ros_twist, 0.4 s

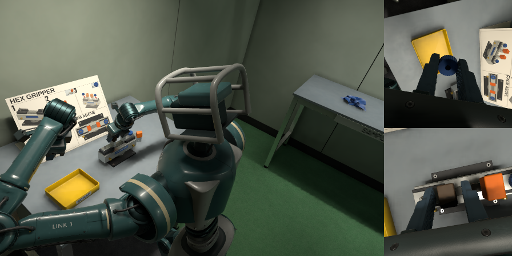R 499 -79 125, 46 -2 -89, -3 -100 0, 36. L 408 253 302, 42 2 -91, 81 -45 37, 25. Base. Camera -244 567 916, 39 -71 -58, -80 -57 16

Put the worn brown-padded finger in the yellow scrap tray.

right_twist: {linear: {x: 0.000, y: 0.000, z: 0.000}, angular: {x: 0.00, y: 0.00, z: 0.00}}
right_gripper: {position: 0.010}
left_twist: {linear: {x: 0.000, y: 0.000, z: 0.000}, angular: {x: 0.00, y: 0.00, z: 0.00}}
left_gripper: {position: 0.016}
cmd_vel: {linear: {x: 0.000, y: 0.000}, angular: {z: 0.000}}
